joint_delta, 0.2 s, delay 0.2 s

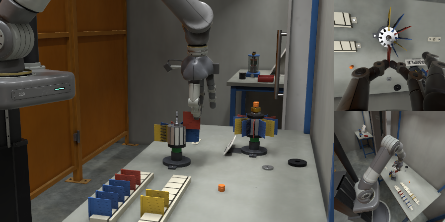R joints -24 34 24 104 -23 50 -74, 447 393 1034, -5 10 -99, -37 92 11, 0, tips 0 -12 175, 30 95 176, 0 8 177, -30 96 176. Torso joints 871. Base. Camera 1180 -692 1296, -61 77 -20, 79 62 0

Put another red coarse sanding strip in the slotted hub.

R493530491505497460519501t500516493i500500500m500475487r500500500
